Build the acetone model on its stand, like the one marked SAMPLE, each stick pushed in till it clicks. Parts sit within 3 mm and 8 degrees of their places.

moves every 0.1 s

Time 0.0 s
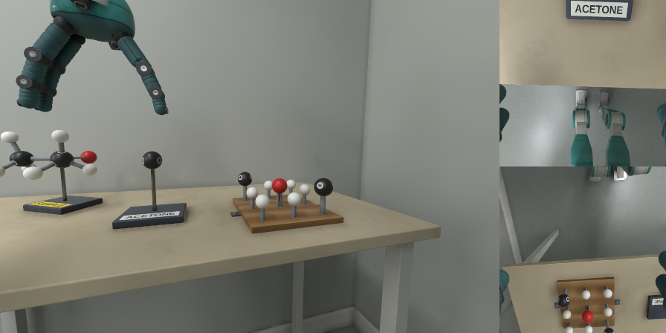C506 R537462294500600501402501478126t500425646i512574647m488574647e605423269 L450489319500600499598500522126t500575645i512426647m488426647e395450273 E486505

hold
R500496499e499492492 L500496500
R500488498501500500500e497476478 L500487499501500500500e502499502
R500479497e493461466 L501477498e503495502
R500473497501500501500e489455461 L500471498501500500500e505488500
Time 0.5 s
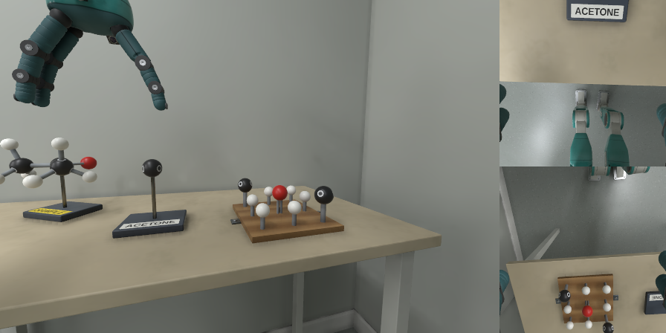C506 R538461292501600502402501478126t500425646i512574647m488574647e603419260 L450488318500600500598500522126t500575645i512426647m488426647e396453272 E486505

R500473499501500501500e488457465 L500472499e506483498
R500475500e490464477 L500476500e507482496
R500480501e494471491 L500481501e507483495
R500489503499500499500e497475499 L500490502499500500500e507486494
R499498505498500499500e497484503 L500501502e505495496
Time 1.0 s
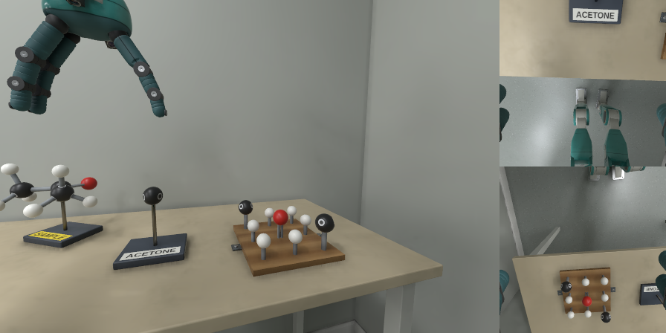C506 R538465291501600502402501478126t500425646i512574647m488574647e599417248 L450492316500600500598500522126t500575645i512426647m488426647e400461268 E486505

R499503504 L499506502499500500500
L499506501
hold
hold
hold
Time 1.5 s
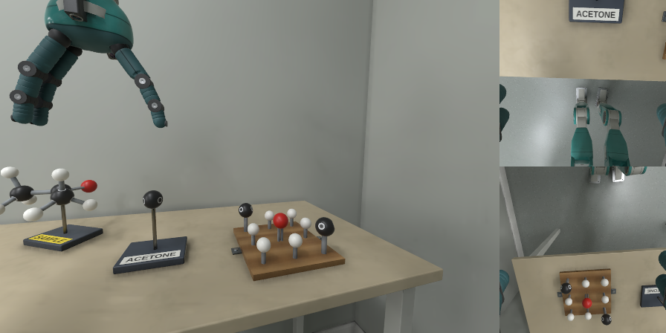C506 R538467292501600500402501478126t500425646i512574647m488574647e599416249 L450494317500600499598500522126t500575645i512426647m488426647e400462268 E486505

B503504494
B509510484
B515518471
B521525461
B525529454
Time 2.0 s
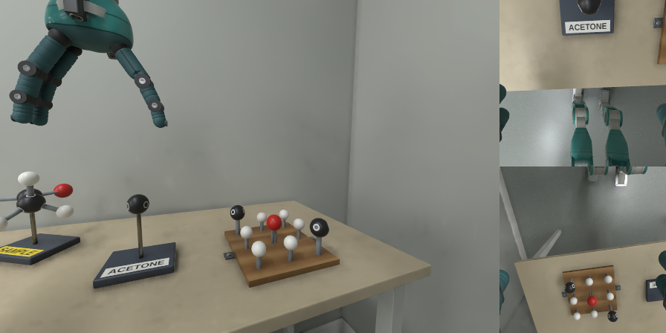C506 R538467292500600501402501478126t500425646i512574647m488574647e599416249 L450494317500600500598500522126t500575645i512426647m488426647e400462268 E486505

B527531451
B527530451
B524528455
B520523463
B514517473
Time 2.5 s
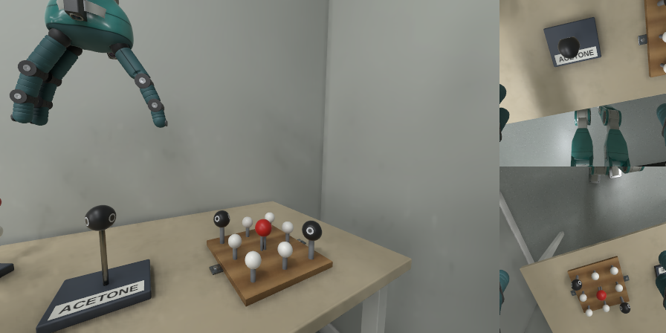C506 R538467291501600501402501478126t500425646i512574647m488574647e600416249 L450494317500600499598500522126t500575645i512426647m488426647e401462266 E486505

B508509485
hold
hold
hold
hold
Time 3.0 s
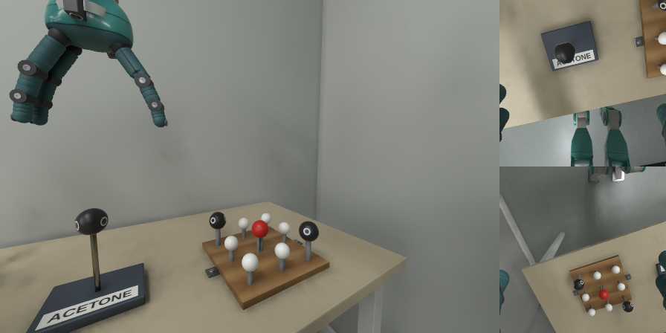C506 R538467291501600501402501478126t500425646i512574647m488574647e599416249 L450494317500600500598500522126t500575645i512426647m488426647e400462268 E486505

hold
R499500500
hold
hold
R500500500 L500500500 E507508
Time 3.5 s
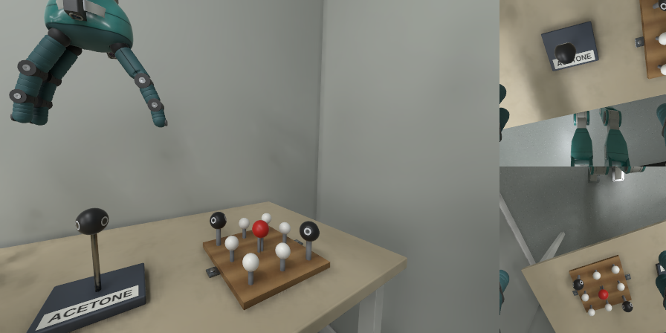C506 R538467291501600501402501478126t500425646i512574647m488574647e599416249 L450494317500600500598500522126t500575645i512426647m488426647e400462268 E486505

E526531
E549557
E562572
E555563
hold
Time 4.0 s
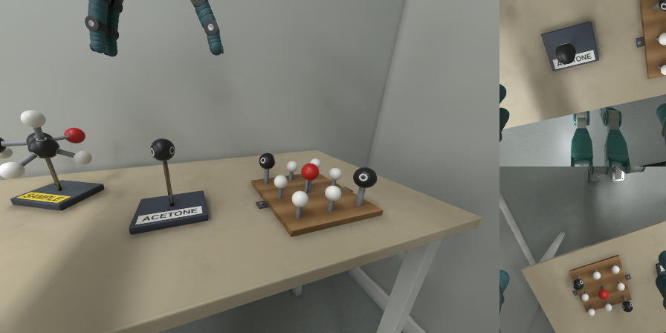C522 R552461278501600500400501502126t500425646i512574647m488574647e601410222 L473488324500600500600500498126t500575645i512426647m488426647e412455289 E500522

hold
hold
hold
hold
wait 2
R500498500500500501500t500507500i500493500m500493500 L502502501501500500500t500492500i500508500m500508500
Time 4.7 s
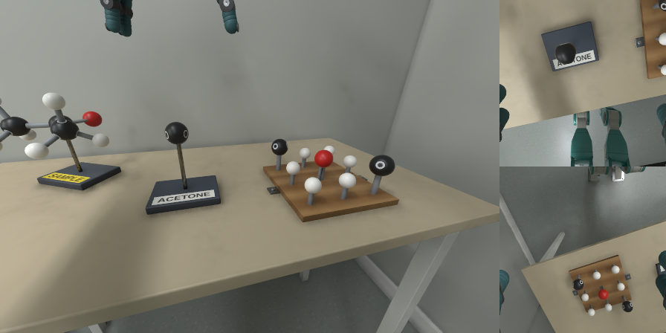C525 R554460276501600500400501506126t500425646i512573647m488573647e600409219 L476487325500600500600500494126t500575645i512426647m488426647e415455292 E502524

R499496499501499504500t500512500i500488500m500488500e510507502 L505505502503499500500t500488500i500512500m500512500e500495499
R498489499504499510500t500511500i500489500m500489500e523515501 L513513504509498501500t500489500i500511500m500511500e501493499
R498483499506498517500t500509499i500490499m500490499 L521521508515497502500t500491500i500511500m500511500e505498501
R499478501508497525500t500507500i500489500m500489500 L530531511520496502500t500493500i500511500m500511500
R499477504510496531500t500506500i500489500m500489500 L537538514525495502500t500494500i500511500m500511500
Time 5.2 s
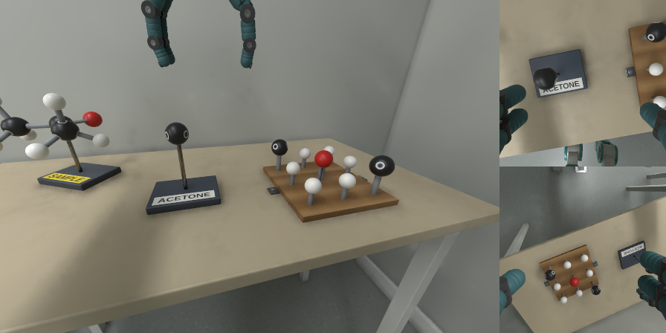C525 R552452277471595510404471500098t500441646i512556647m488556647e613417217 L487498330497597524600503501097t500559646i512445647m488445647e418454293 E502524

R500480508511496534500t500506500i500488500m500488500 L540541515527494502500t500494500i500511500m500511500
R501484512511496535500t500507500i500489500m500489500 L542542515528494502500t500494500i500511500m500511500
R502488516511499535500t500507500i500489500m500489500 L542543516529494503500t500493500i500511500m500511500
R503491519512502535500t500508500i500488500m500488500 L542543516529494503500t500492500i500511500m500511500
R503495521511503535500t500508500i500488500m500488500 L540543517528494502500t500491500i500510500m500510500
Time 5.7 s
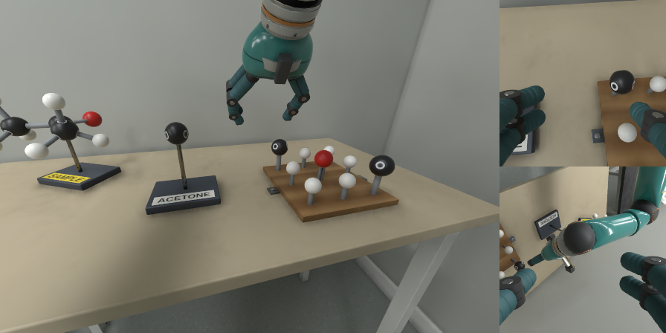C525 R551444285421554527441421485071t500451646i512539647m488539647e633444214 L509521339487572568599504514072t500549646i512460647m488460647e439465298 E502524

R503499523511503536500t500509500i500489500m500489500 L538543517527495502500t500491500i500505500m500505500
R504503525510504536500t500509500i500495500m500495500 L532538517524495502500t500491500i500504500m500504500e556525493
R504505527509506536500t500509500i500496500m500496500 L525531516519496502500t500491500e551514489
R503506529507509536500t500511500 L515519513512498501500t500498499i500505499m500505499e534507491
R502508530504511536500t500508498i500491498m500491498 L506510510506499500500t500485497i500514497m500514497e517503494
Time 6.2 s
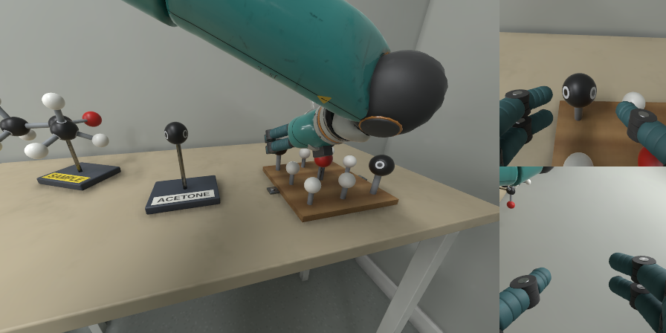C525 R552444299409490541499404473049t500465646i512531647m488531647e640474214 L522536347481545587598500522054t500538646i512467646m488467646e466476294 E502524

R501512531502511536500t500503500i500499500m500499500 L500506506t500495499i500503499m500503499e507501498
R500513532501511536500t500507499i500496499m500496499 L499502503501500500500t500498500i500497500m500497500
R499515533496512535500t500501501i500503501m500503501 L499501501t500504501i500493501m500493501
R497515533491512535500t500501500 Li500495501m500495501
R495516532487512535500
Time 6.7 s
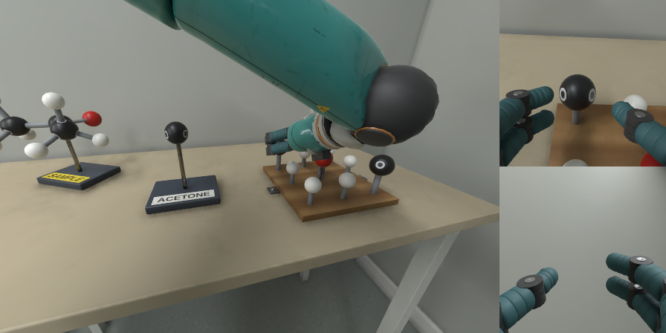C525 R553449315440445558548417471042t500469645i512528647m488528647e625520229 L522537348481544588598500522051t500534645i512467646m488467646e468476293 E502524

R493517532484511535500
R491517532479509533500
R490516531475506530500
R488516529471502528500e449511531
R485516528468499527500e459498536
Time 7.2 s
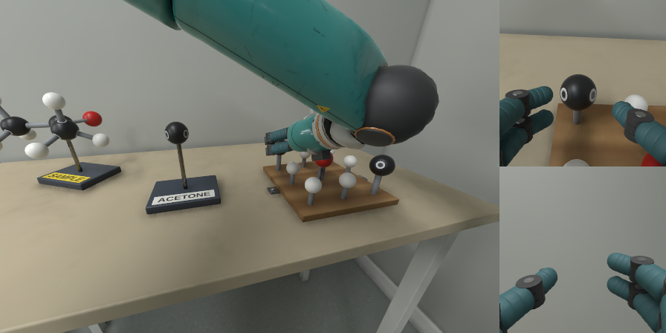C525 R549458333483451585586450489043t500469645i512529647m488529647e590542244 L522537348480544588598500522052t500535645i512466646m488466646e468476293 E502524

R483515524466494523500e474486539
R481515521466488518500e487477540
R480513517467483514500e498472537
R478511514468479512500
R475508510471475510500e512467527
